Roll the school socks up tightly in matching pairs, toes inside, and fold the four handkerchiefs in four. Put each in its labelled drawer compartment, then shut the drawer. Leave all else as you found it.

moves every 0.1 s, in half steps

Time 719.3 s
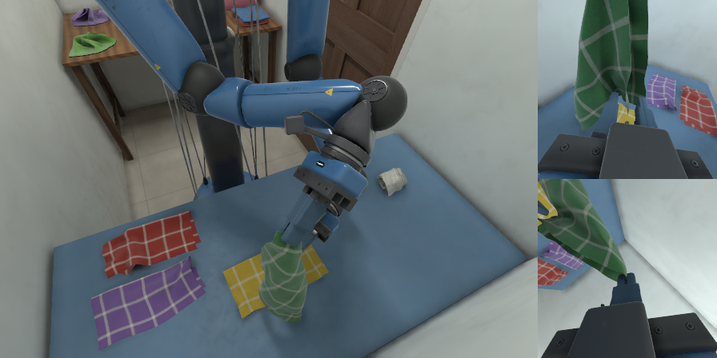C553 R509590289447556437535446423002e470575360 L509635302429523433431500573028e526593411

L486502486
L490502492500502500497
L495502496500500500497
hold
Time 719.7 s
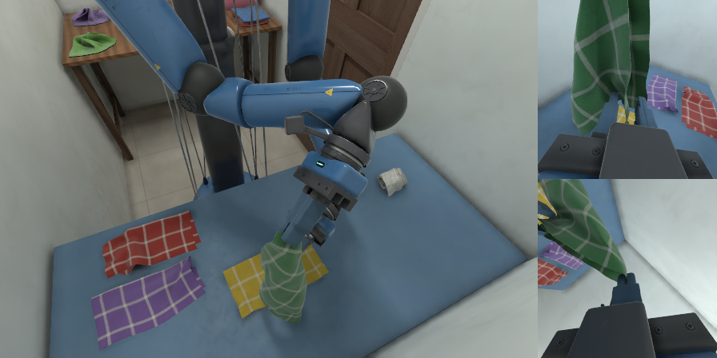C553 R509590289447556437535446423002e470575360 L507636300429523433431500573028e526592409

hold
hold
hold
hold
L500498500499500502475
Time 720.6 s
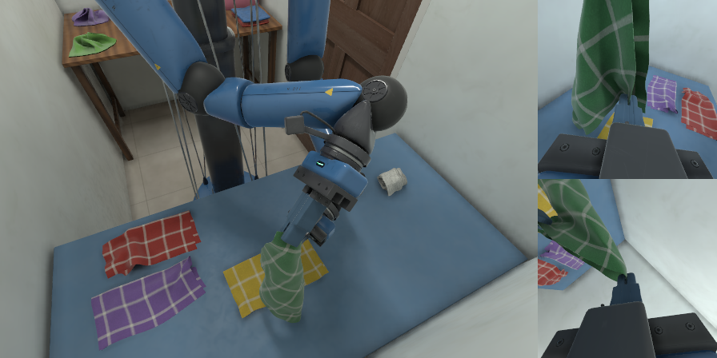C553 R509590289447556437535446423002e470575360 L507635300429522433431500573002e526592409

hold
hold
hold
hold
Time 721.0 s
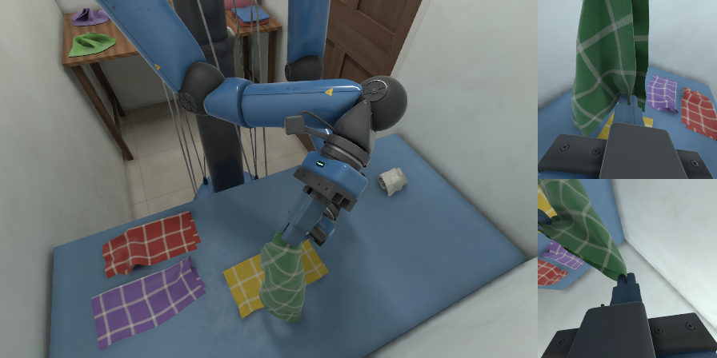C553 R509590289447556437535446423002e470575360 L507635300429522433431500573002e526592409

hold
hold
hold
hold
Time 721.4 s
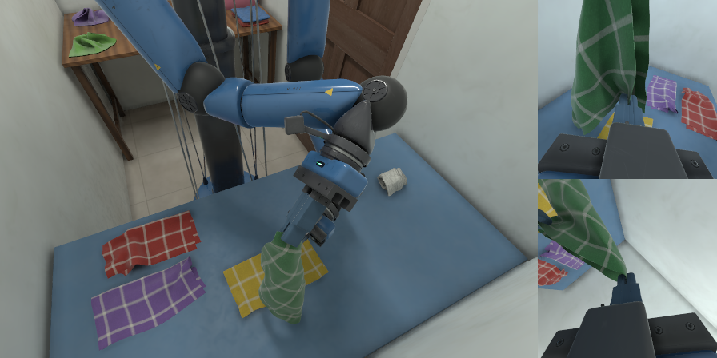C553 R509590289447556437535446423002e470575360 L507635300429522433431500573002e526592409

hold
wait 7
R497500501501498498500 L503500503502500494500
R494500500501496496500 L506500506501500490500
R489500500505496493500 L509498510504500484500
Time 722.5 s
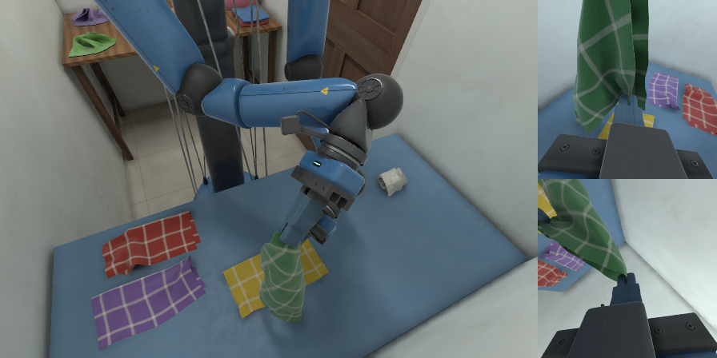C553 R508590289449558437535447423002e469576360 L508636301430526433432503573002e525593411

R487500502505494491500 L510498512505498480500
R485498501504492489500 L514494514506498477500
R482500502504492489500 L515492516507498475500
R482500502506492489500 L520490516507498475500
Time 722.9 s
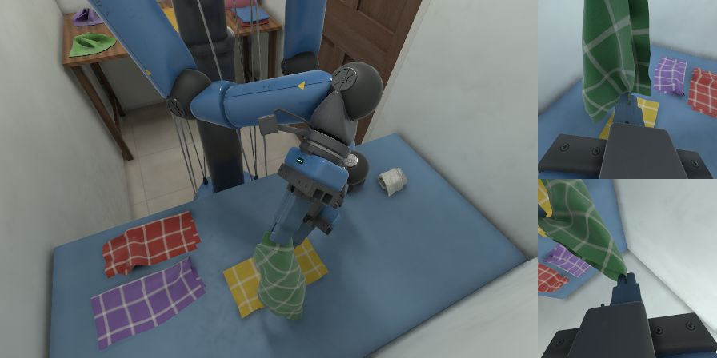C553 R505590289457564436534446423002e463579362 L511634303436540434432511572002e524593416

R483502500506492489500 L520490516507498475500
R483502500507492487500 L522486514505498474500
R483502500507490487500 L526484516505498474500
R482502502505490487500 L528480516507498475500
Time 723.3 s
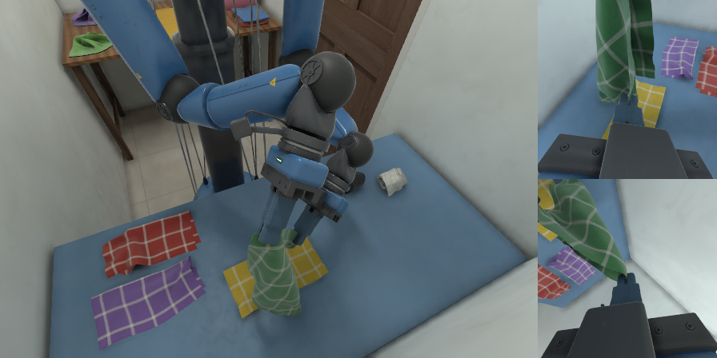C553 R501590289469571437535447423002e457583363 L517631307448556435434522572002e522593421

R482502502504492489500 L530476517507498475500
R483504500506492489500 L529472515508498473500
R483504500507492487500 L528470512508498473500
R483504500507492487500 L526470511507498475500
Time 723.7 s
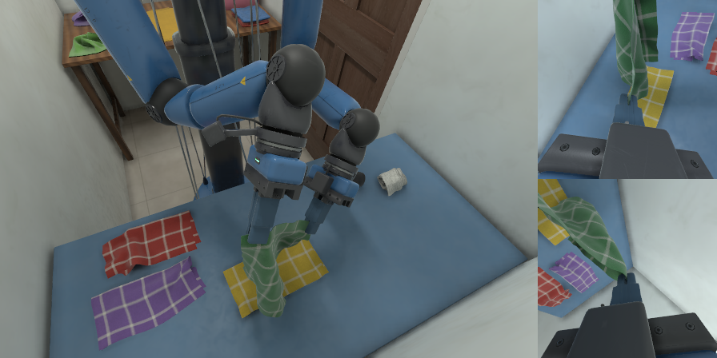C553 R497591290479576438534447423002e451585364 L523626310460567438437530572002e522593422

R482504502506490489500 L523468508505500474500
R482504502504490489500 L519464507505500474500
R482504502505492487500 L519460507507498475500
R483504500507492487500 L519458507507498475500
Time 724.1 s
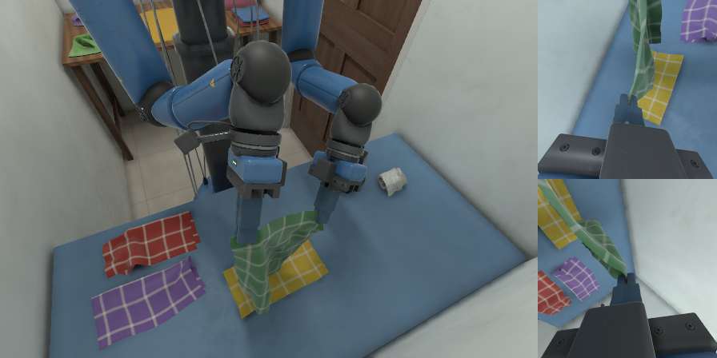C553 R493592290490580441535447423002e445588366 L528618312475576440443538573002e522593421

R483506500507492487500 L518458504507498475500
R483506500507492487500 L514460503508498473500
R483506500506490489500 L508462501508498473500
R482506502504490489500 L504464501507498475500
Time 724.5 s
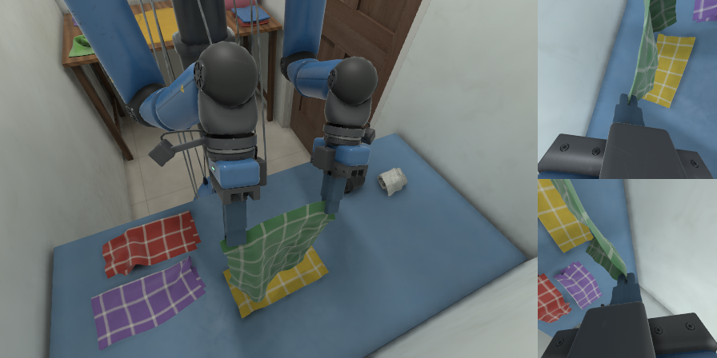C553 R489594290503583445535447423002e439590367 L531608313495583445452546575002e523593417

R482506502505492487500 L504464501507498475500
R482508502507492487500 L500466500505498474500
R485508501507492487500 L499468497507498475500
R485508501506492489500 L497470497506500477500
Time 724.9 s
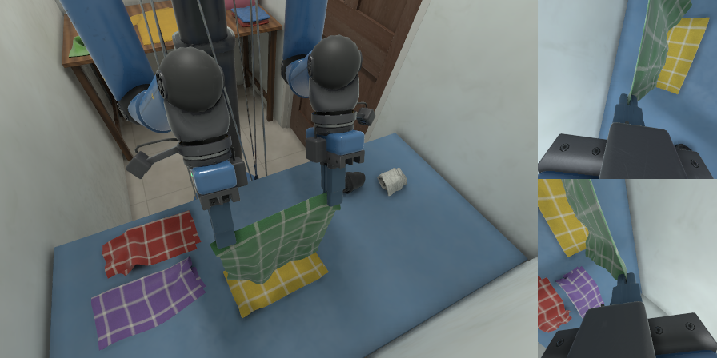C553 R485595291515585449535447422002e434591370 L531600313512585449460551576002e523593411

R487506502503492491500 L495476496506500479500
R489504500503494492500 L494482498504498482500
R491502501502496494500 L496488499502498488500
L498494499502500494500
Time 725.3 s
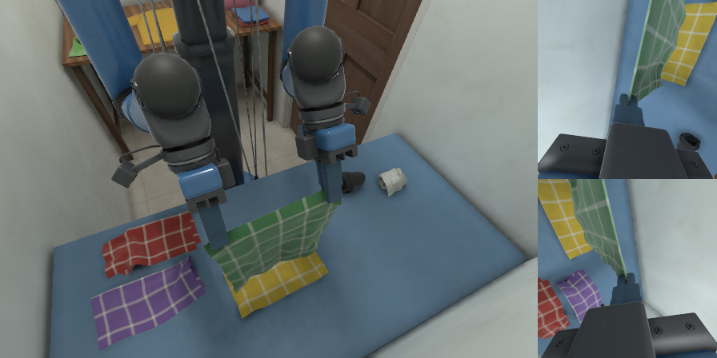C553 R483596291521585451535447423002e430592371 L530597312522584451465554577002e522592407

hold
hold
hold
hold
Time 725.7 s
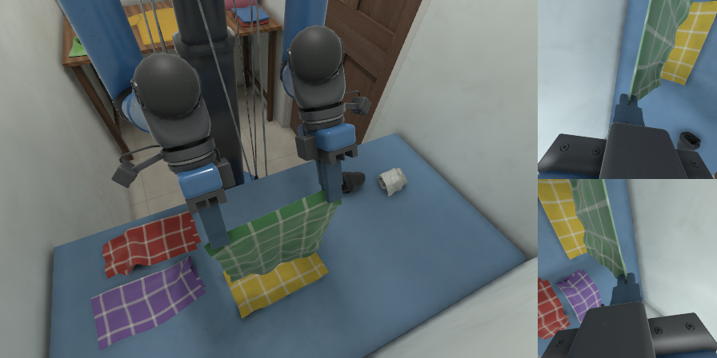C553 R483596291522585451535447423002e430592372 L530597312522585452466553577002e522592406

hold
hold
hold
R500500500
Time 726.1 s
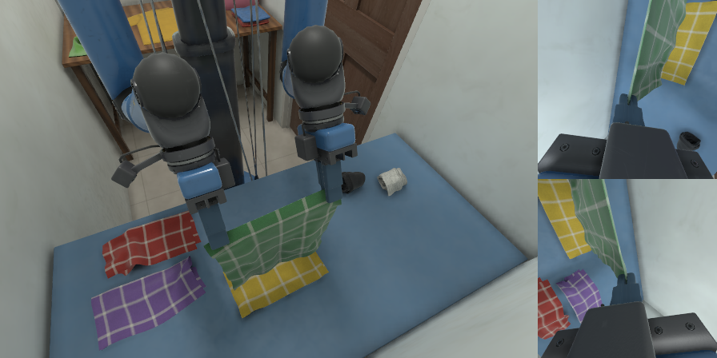C553 R483596291522585451535447423002e430592372 L530597312522585452466553577002e522592406

hold
hold
hold
hold
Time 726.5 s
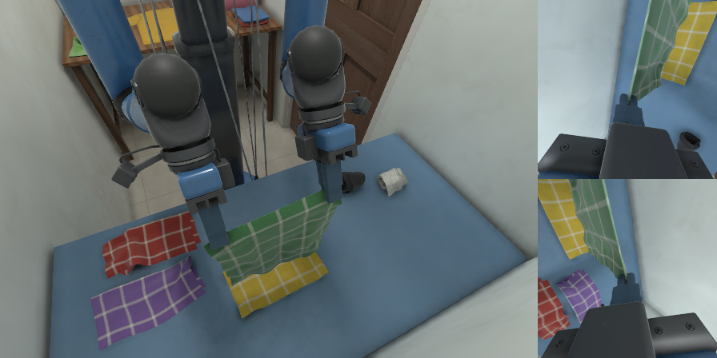C553 R483596291522585451535447423002e430592372 L530597312522585452466553577002e522592406

hold
hold
hold
hold
hold
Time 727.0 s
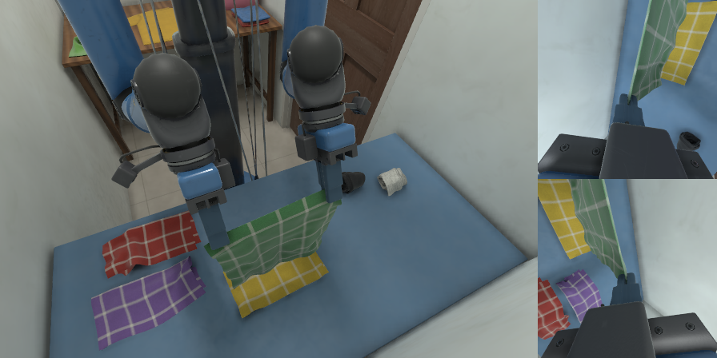C553 R483596291522585451535447423002e430592372 L530597312522585452466553577002e522592406

B496500500
B484500500
B468500500
B456500500
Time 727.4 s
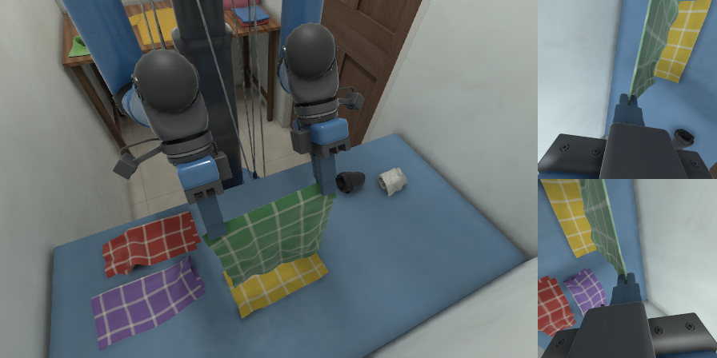C553 R481598298521585452535448422002e428592378 L528598319522585453465552578002e519592413

B452500500
B456500499
B467500499
B484500500
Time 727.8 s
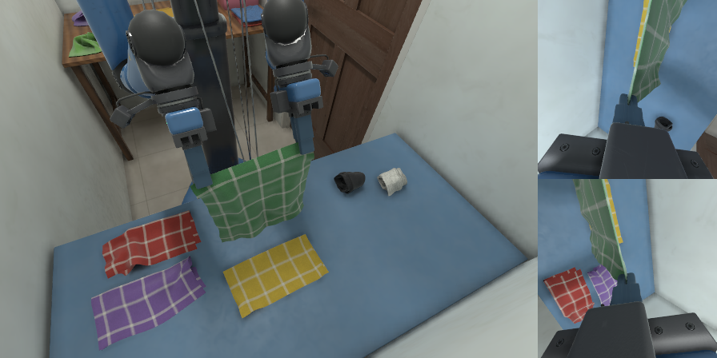C553 R473595319522584450534446423002e421592396 L520595340522584451466554577002e513592431

hold
hold
hold
hold
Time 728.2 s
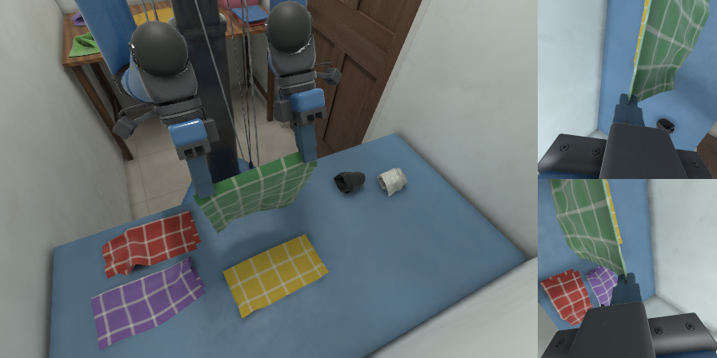C553 R475597314521585452535447422002e422592397 L522598335522585452466552578002e513592431

hold
hold
hold
hold
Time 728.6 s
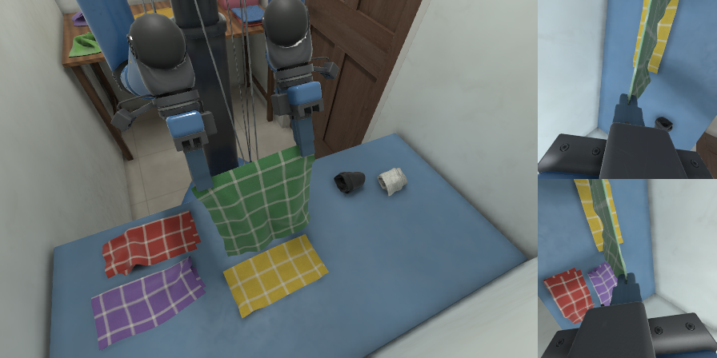C553 R474596317522584451535446423002e421592397 L521596338522585451466553577002e513592432

hold
hold
hold
R498506506e500510500 L498506506e500510500
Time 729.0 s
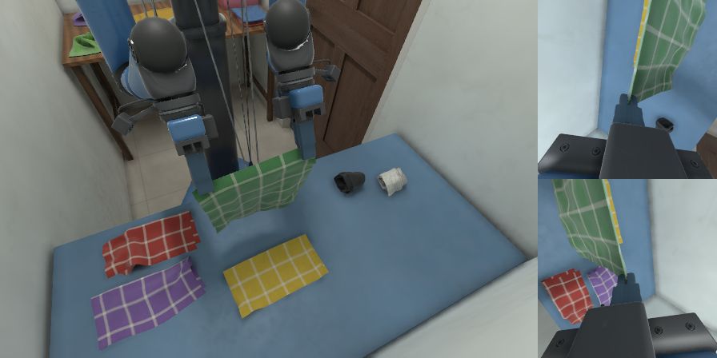C553 R474597316522585451535447423002e421592397 L521597337522585452466553577002e513592431

R499524504e500526500 L499524504e500526500
R500540500e500538500 L500540500e499538502
R501546496e499542502 L501546496e501542503
R501546496e499542502 L501546496e499542502
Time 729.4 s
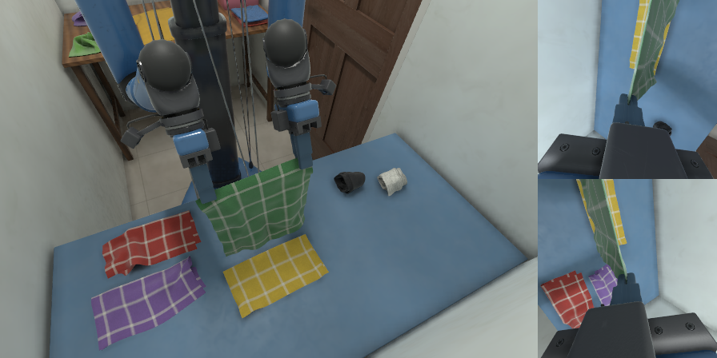C553 R474605316521585451535447423002e421599397 L521605337522585452466553577002e513599432

R500536500e501540498 L500536500e499540497
R499518504e503526497 L499516502e499526496
R499502502 L499502502
hold
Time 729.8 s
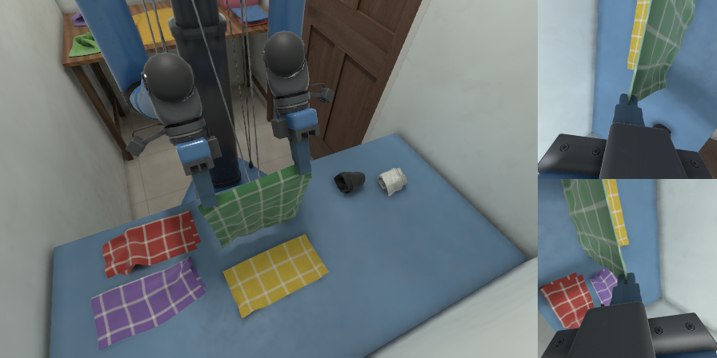C553 R474609316522585451535447423002e421605397 L521609337522585452466553577002e513605431

hold
hold
hold
hold
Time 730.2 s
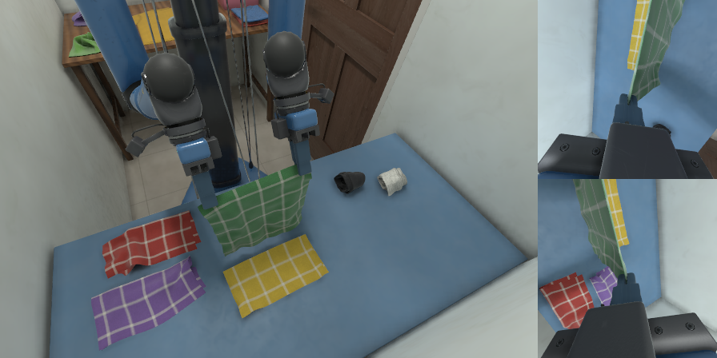C553 R474609316521585451535447423002e421605397 L521610337522585452466553577002e513605431

hold
hold
hold
hold
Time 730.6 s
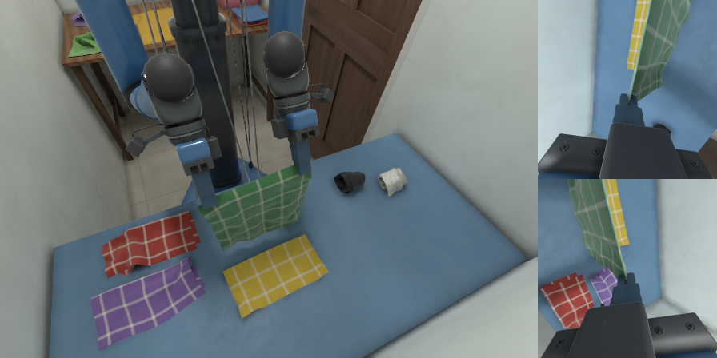C553 R474609316521585451535447423002e421605397 L521610337522585452466553577002e513605431

hold
hold
hold
hold
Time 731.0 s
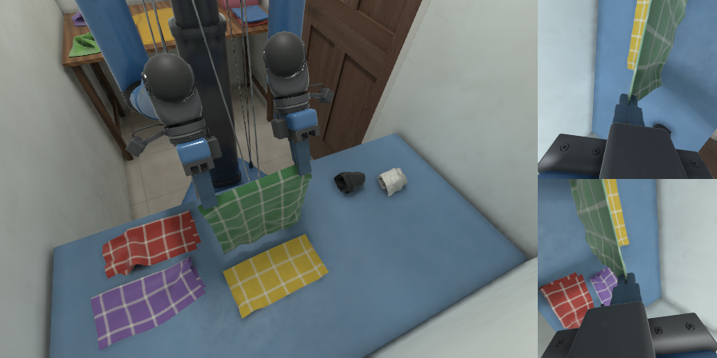C553 R474609316521585451535447423002e421605397 L521610337522585452466553577002e513605431

hold
hold
hold
hold
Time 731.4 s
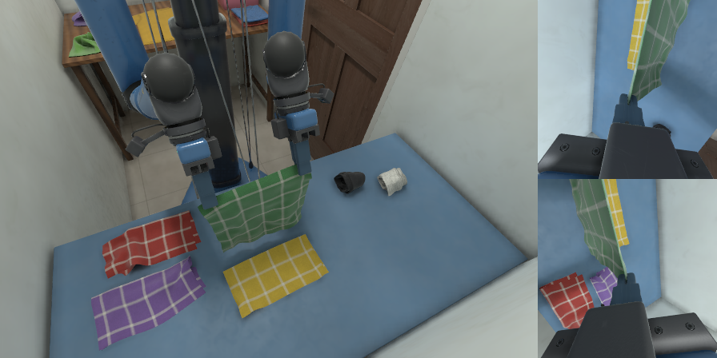C553 R474609316521585451535447423002e421605397 L521610337522585452466553577002e513605431

hold
hold
hold
hold
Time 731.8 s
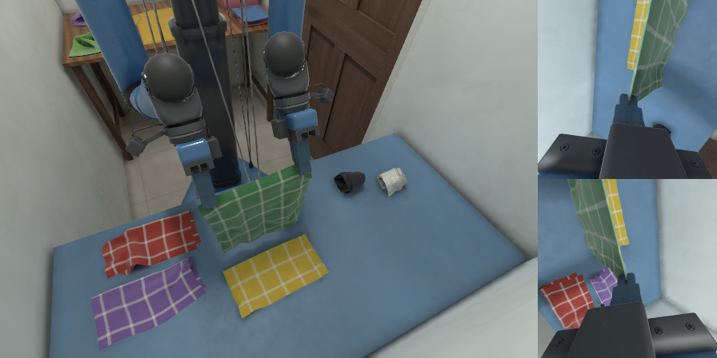C553 R474609316521585451535447423002e421605397 L521610337522585452466553577002e513605431

hold
hold
hold
hold
hold
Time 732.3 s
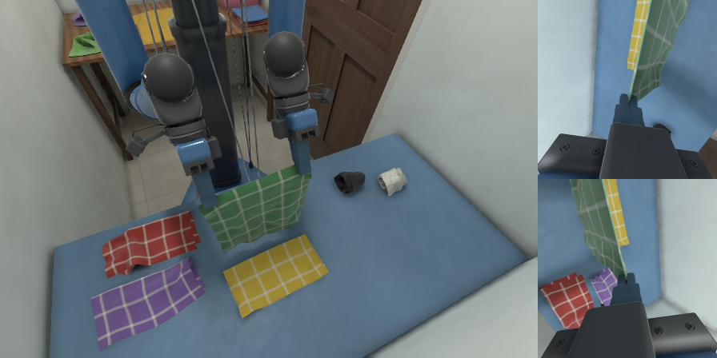C553 R474609316521585451535447423002e421605397 L521610337522585452466553577002e513605431

hold
hold
hold
R500500500 L501500498
R503506491 L507504492
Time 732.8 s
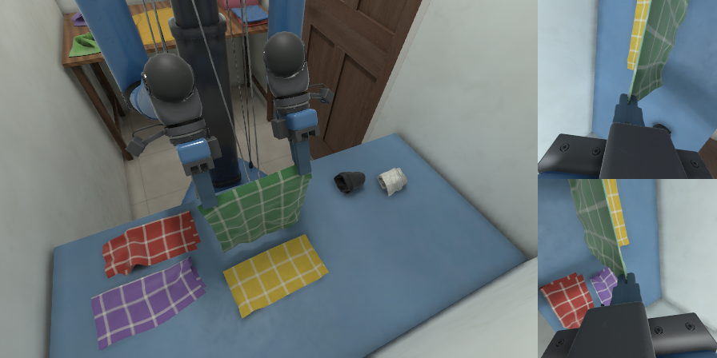C553 R474609316521585451535447423002e421605397 L521610337522585452466553577002e513605431

R505512480 L512510485
R505516480 L512516483
R502522488 L510522491
R492528510500500500500 L498528512500500500500
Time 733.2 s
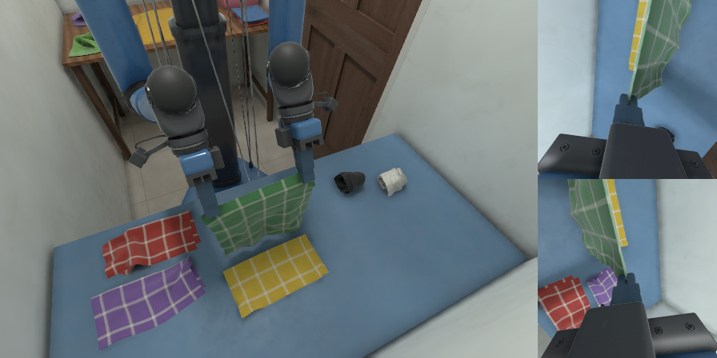C553 R476613312522585452535447423002e422604396 L523613334522585452466553578002e513605431

R482532532 L488530534
R477530541 L485530543
R477530541 L483530543
R480532538 L484532539
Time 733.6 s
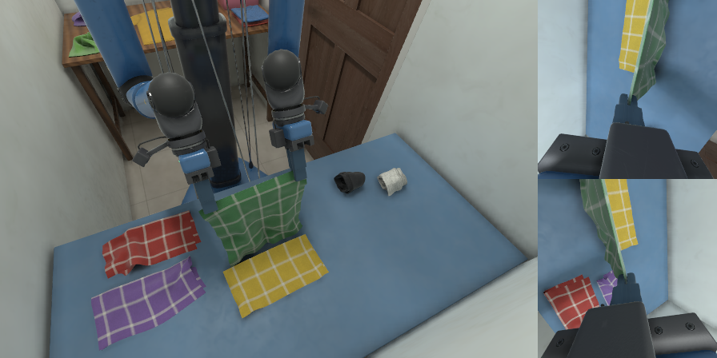C553 R472620320522585452535447423002e415606405 L520620342521585451466553577002e514606441

R481534536 L487534538
R481534536501500503500 L487536538502500501500
R481536536503500503500 L487536538504500501500
R481536536505500504500 L486536540506500502500
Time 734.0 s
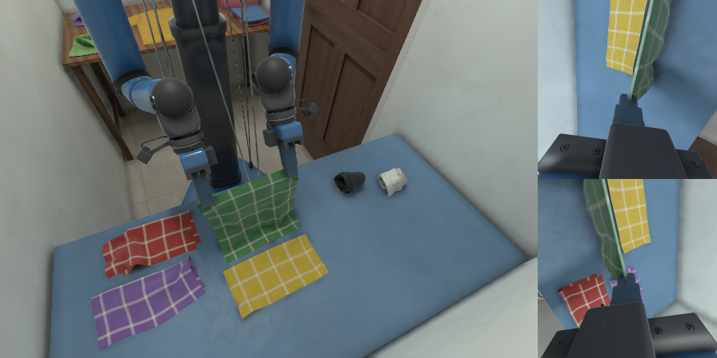C553 R469628328522585453535448422002e408606413 L517628349521586453465552578002e515606451

R479536535505500504500 L485536537506500502500
R480538533505500504500 L485538537506500502500
R482538534507500505500 L487538538508500503500
R481538536507500505500 L487538536508500503500
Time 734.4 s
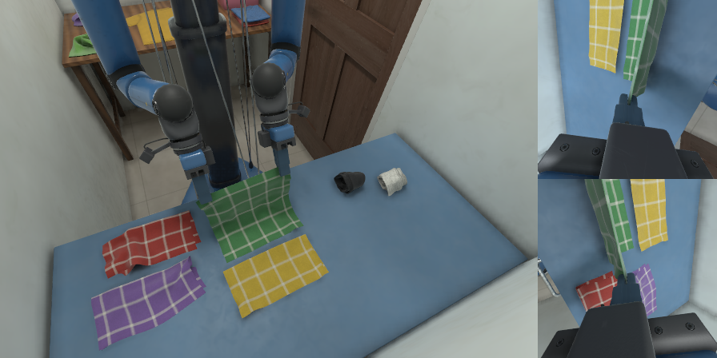C553 R465636336520588457536452420002e403605419 L513636357519588456464548580002e517605459

R481538536507502505500 L487538538508498503500
R482538534507502505500 L487538538509500503500
R481540536509500505500 L485540537509500503500
R481540536511500506500 L485540537509500503500
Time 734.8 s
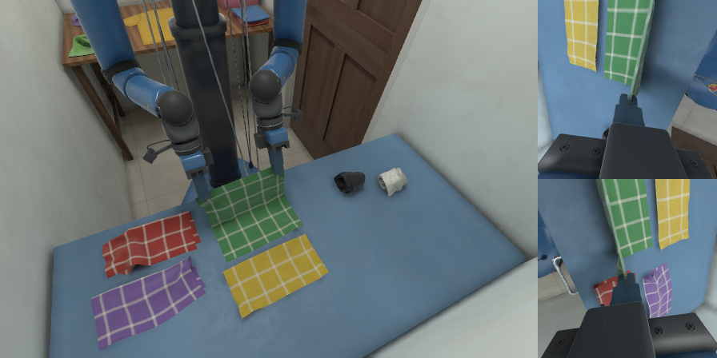C553 R462645343517591462537458417002e398604424 L510644365517591462463542583002e519604464

R482538534511500506500 L487538538511500504500
R482534532511500506500 L487536536513500505500
R483532530511500506500 L489532532511500504500
R485524524509500505500 L491524526509500503500
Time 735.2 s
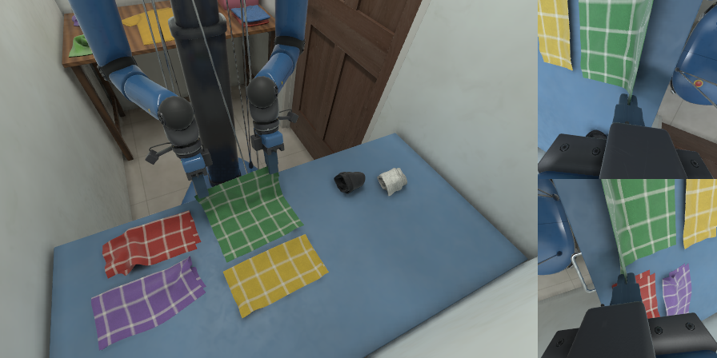C553 R459652350514594469539466414002e395603426 L507652372514594469462534586002e520603467

R490518517 L493518519
R493510508504500501500 L498510512504500501500
hold
hold
